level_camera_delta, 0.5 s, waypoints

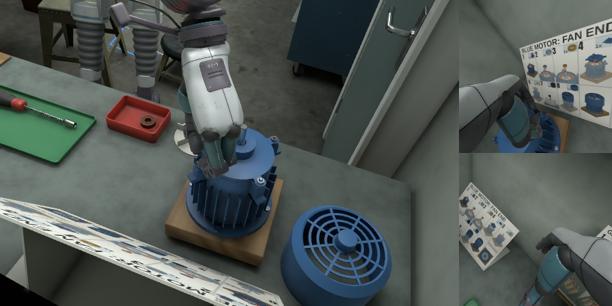R -383 257 434, 0 100 0, -4 0 -100, 119, tips 21 -14 152, 30 130 154, 6 130 155. L 11 435 382, -2 100 0, -48 -1 88, 2, tips 24 -42 134, 27 -75 136, 9 -54 92. Base. Camera 621, 9 73 67, 99 -12 0

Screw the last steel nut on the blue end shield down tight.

R500500500500500500500i500500500m500500500 L496502499496394491499t500499500m500500500 B500500500
